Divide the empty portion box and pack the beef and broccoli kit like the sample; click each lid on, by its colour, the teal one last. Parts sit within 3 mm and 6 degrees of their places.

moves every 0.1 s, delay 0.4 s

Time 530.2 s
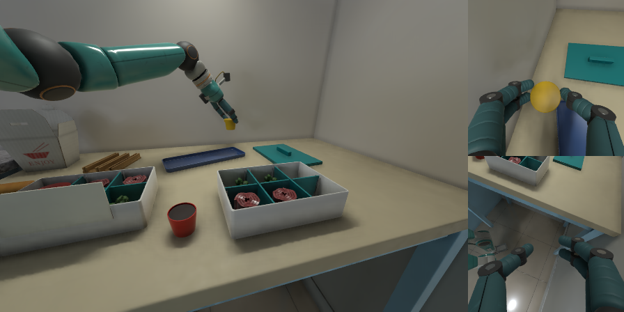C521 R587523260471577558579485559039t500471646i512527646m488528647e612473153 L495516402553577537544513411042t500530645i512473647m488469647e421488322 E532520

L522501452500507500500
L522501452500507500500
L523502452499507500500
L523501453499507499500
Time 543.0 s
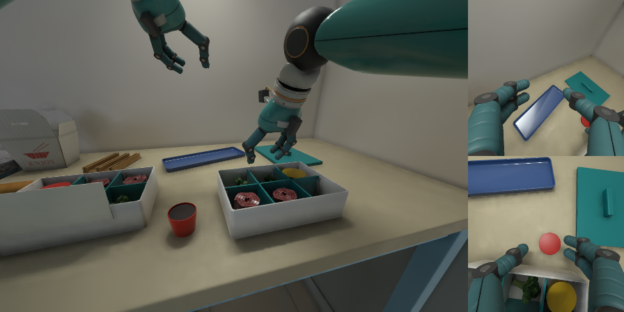C521 R519532346488588546591491540055t500463646i512536646m488536647e563488255 L471479364525557578595500469052t500535646i512466647m488466646e388476310 E532520

R504518506
R502520508
R500517508
R499513506
R499507503
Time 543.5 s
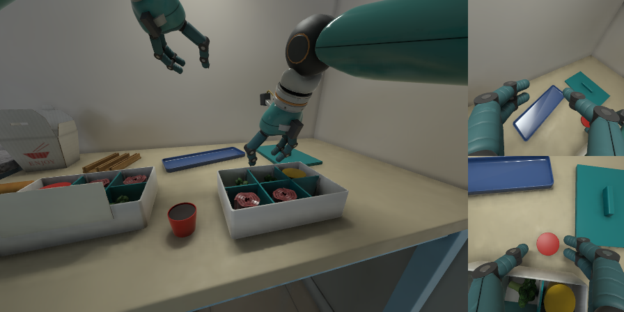C521 R520535347488588545591492540055t500463646i512536646m488536647e562490255 L471479364525557578595500469052t500535646i512466647m488466646e388476310 E532520

R499503501
hold
hold
Rt500504500i500496500m500496500
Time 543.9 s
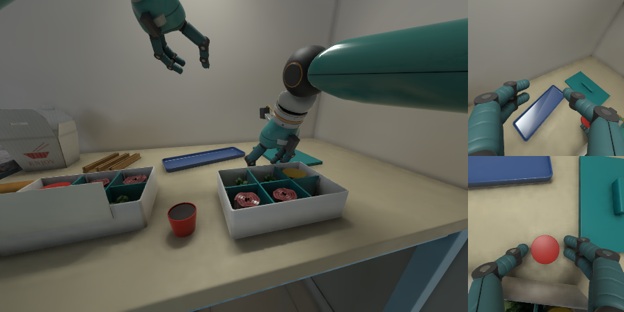C521 R521542350488588545591492540055t500463646i512536646m488536647e558492255 L471479364525557578595500469052t500535646i512466647m488466646e388476310 E532520

Rt500505500i500495500m500495500
Rt500505500i500495500m500495500
Rt500505500i500495500m500495500
Rt500505500i500495500m500495500
R500501500t500505500m500494500
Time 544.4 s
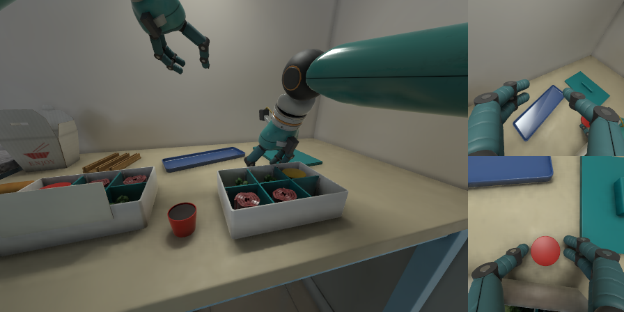C521 R520542350488588546591492540052t500465646i512534647m488534647e558492255 L471479364525557578595500469052t500535646i512466647m488466646e388476310 E532520

R500501500t500501500i500499500m500498500
Rt500504499i500498500m500495499
Rt500505498i500498499
Rt500506498i500496499m500493498
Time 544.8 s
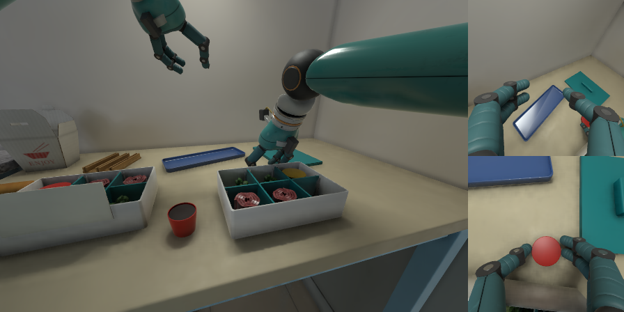C521 R521542350488588546591491540043t500470646i512528647m488532647e558492255 L471479364525557578595500469052t500535646i512466647m488466646e388476310 E532520

Rt500505499m500493499
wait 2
R500498500
R500494500
R501486500
R500479500i500500501m500496500
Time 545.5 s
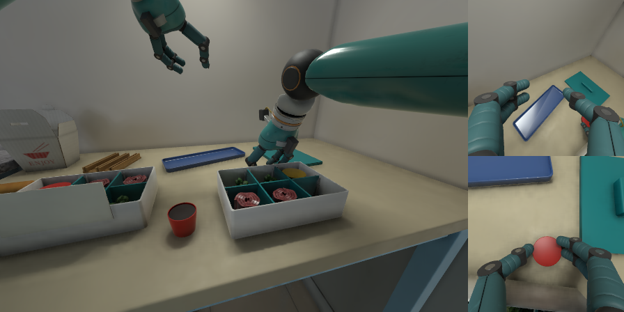C521 R521542350489588546591491540038t500472645i512524646m488532647e558492255 L471479364525557578595500469052t500535646i512466647m488466646e388476310 E532520

R499470499500499500500t500497501i500502501
R498464496500498500500t500497501m500501500e507480503
R496469492500497500500e509484501
R496486493i500501500e505493500
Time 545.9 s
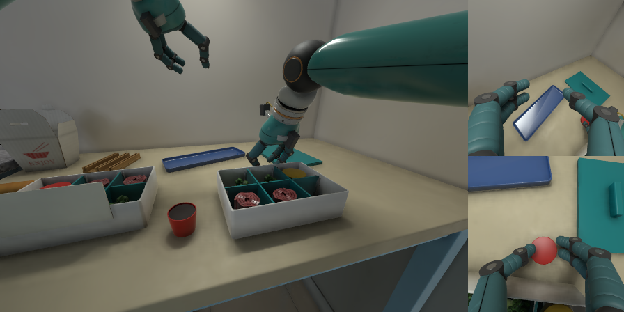C521 R521537350488588546591491540031t500476644i512524646m488525646e559489256 L471479364525557578595500469052t500535646i512466647m488466646e388476310 E532520

R498498498500499500500e502500500
hold
R500501500
hold
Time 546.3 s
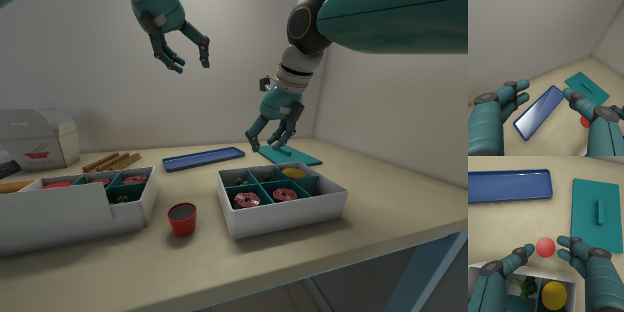C521 R519525347487588545590492543035t500473645i512525647m488526646e562484256 L471479364525557578595500469052t500535646i512466647m488466646e388476310 E532520

hold
R506498495501502500500 L502502499500502501500t500501500i500498500m500498500
R514495490503505501500 L505504499499506503500
R525492483505508502500 L508507497499510506500
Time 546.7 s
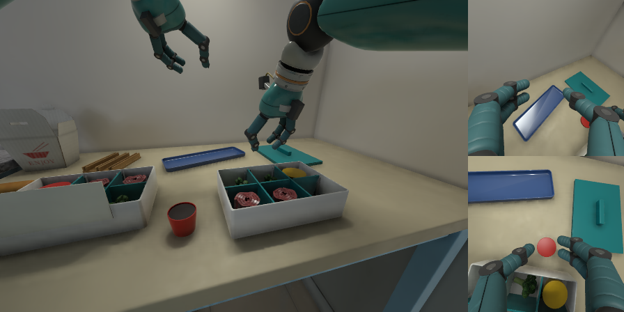C521 R522528341486588545589491544036t500473645i512526647m488526646e567486250 L474481357524557578596500470052t500535646i512466647m488466646e392478302 E532520

R533490476507511502500 L511509497499512508500
R538488472508513502500 L513511496498514509500
R541488471508514502500e542507470 L514511496498516509500
R541487471508514502500 L514512496498516509500
